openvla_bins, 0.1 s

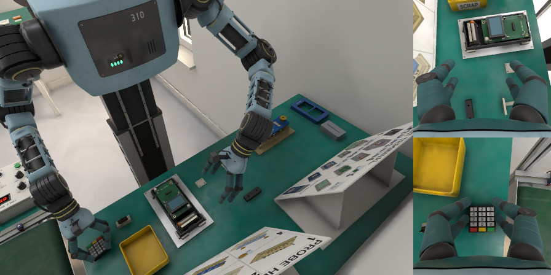R -311 320 703, 42 85 31, -74 52 -43, 33, tips 19 -26 130, 19 23 130, -19 32 131, -19 -32 131. L 33 142 741, -44 77 46, -45 -63 63, 93, tips 19 55 131, 19 -54 131, -19 -55 131, -19 54 131. Base. Camera 741, -6 -68 -73

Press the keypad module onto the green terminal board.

128 128 128 128 128 128 0 128 122 129 128 138 131 128 137 131 128 118 131 128 128 128 128 128 128 213 128 128 128 128 128 128 128 128 128 128 128 128 128 128 128
